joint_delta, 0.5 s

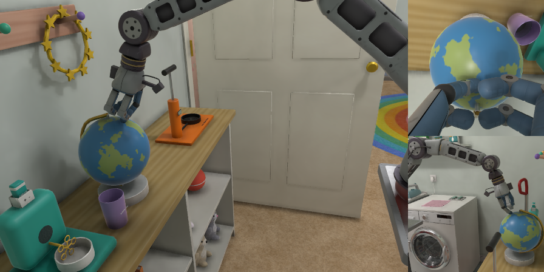R joints -4 42 67 1 50 -90, 1052 61 252, 35 3 -93, -8 100 1, 0, tips 1 0 147, 18 11 108, -18 11 108, -18 -11 108. Torso joints 404. Camera 563 745 562, 32 -85 -43, -94 -32 -7

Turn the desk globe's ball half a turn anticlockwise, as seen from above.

R559528455653538391500t499499500i500500500m500500500r500500500
